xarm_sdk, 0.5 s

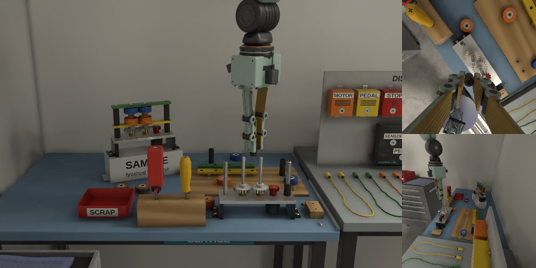R 667 167 205, -1 0 -100, 31 -95 0, 19. Camera -236 840 563, 84 -47 -29, -49 -87 0
arm.set_servo_cartesian([667.2, 166.8, 204.6, 179.9, 0.4, 17.8])
arm.set_gripper_position(92)

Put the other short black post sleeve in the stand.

arm.set_servo_cartesian([697.5, 191.4, 208.0, 180.3, 0.0, 38.2])
arm.set_gripper_position(47)
